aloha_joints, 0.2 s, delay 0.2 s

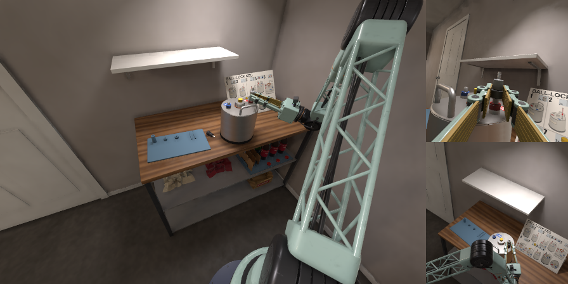R joints 53 52 106 91 101 22, 741 -390 252, 75 63 18, 64 -77 0, 27. Torso joints 20. Camera 57 176 658, 69 -31 -66, -41 -91 0
[0.923, 0.911, 1.851, 1.593, 1.761, 0.388, 0.15, 0.020]

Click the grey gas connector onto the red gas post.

[0.922, 0.925, 1.849, 1.591, 1.759, 0.375, 0.10, 0.020]
